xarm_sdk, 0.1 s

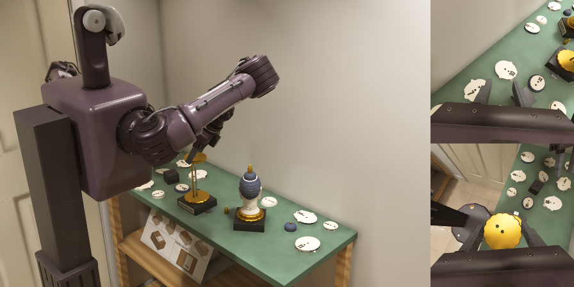R 420 74 227, -22 45 -86, 90 43 -1, 77. L 553 358 116, 41 -52 -75, -78 -62 0, 42. Base. Camera -513 -1117 948, 60 69 -41, 75 -66 -3
right.set_servo_cartesian([420.0, 73.8, 227.0, -179.6, -30.1, 115.5])
right.set_gripper_position(594)
left.set_servo_cartesian([552.5, 357.9, 115.6, 179.7, -41.5, -51.4])
left.set_gripper_position(324)
base.move(0.0, 0.0, 0.0)

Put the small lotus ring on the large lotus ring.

right.set_servo_cartesian([434.3, 94.5, 225.0, -180.0, -29.8, 129.9])
right.set_gripper_position(544)
left.set_servo_cartesian([551.9, 358.1, 115.4, 179.7, -41.5, -51.4])
base.move(0.0, -0.1, 0.0)
